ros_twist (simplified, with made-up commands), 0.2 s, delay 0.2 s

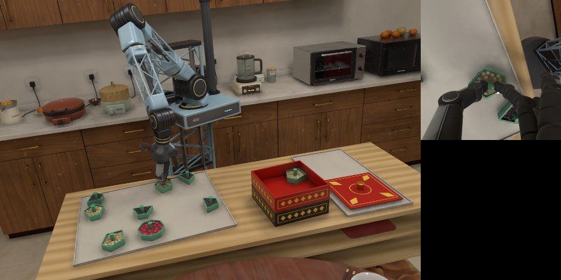R 410 -373 58, -15 -6 -99, -72 69 6, 8, tips 0 -17 175, 30 108 170, 0 15 178, -30 106 171. Base. Camera 1674 -870 782, -79 47 -39, 54 84 -9

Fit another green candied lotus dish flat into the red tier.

twist: {linear: {x: 0.056, y: 0.028, z: 0.206}, angular: {x: 0.00, y: 0.00, z: -0.02}}
gripper: {position: 0.000}
thumb: {thumb_x: 0.000, thumb_y: 0.000, thumb_z: 0.000}
index: {index_x: 0.000, index_y: -0.022, index_z: 0.010}
middle: {middle_x: 0.000, middle_y: 0.000, middle_z: 0.000}
ring: {ring_x: 0.000, ring_y: 0.000, ring_z: 0.000}
cmd_vel: {linear: {x: 0.000, y: 0.000}, angular: {z: 0.00}}
